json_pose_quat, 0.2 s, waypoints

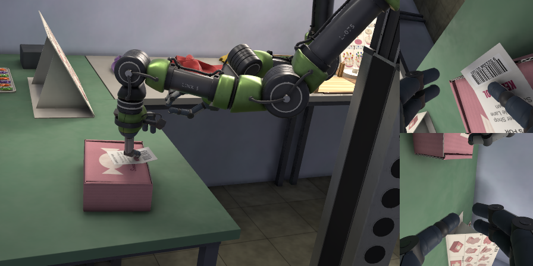R 467 -122 165, 92 -8 -38, 39 22 89, 16, tips 0 -17 146, 12 16 147, -12 16 146. L 554 11 109, -31 -57 -76, 38 66 -64, 59, tips 0 35 144, 12 -41 146, -12 -41 147. Base. Camera 663 1206 650, -19 -90 -38, -98 16 13
{"right": {"position": [0.467, -0.122, 0.165], "rotation": [0.453, 0.537, 0.635, 0.320], "gripper": 0.016, "thumb": [0.000, -0.017, 0.146], "index": [0.012, 0.016, 0.147], "middle": [-0.012, 0.016, 0.146]}, "left": {"position": [0.554, 0.011, 0.109], "rotation": [0.083, -0.238, -0.908, 0.333], "gripper": 0.059, "thumb": [0.000, 0.035, 0.144], "index": [0.012, -0.041, 0.146], "middle": [-0.012, -0.041, 0.147]}, "base": [0.000, 0.000, 0.000]}

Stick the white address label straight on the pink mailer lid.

{"right": {"position": [0.468, -0.123, 0.164], "rotation": [0.453, 0.538, 0.635, 0.320]}, "left": {"position": [0.552, 0.009, 0.113], "rotation": [0.088, -0.237, -0.907, 0.338], "gripper": 0.069, "thumb": [0.000, 0.045, 0.146]}}
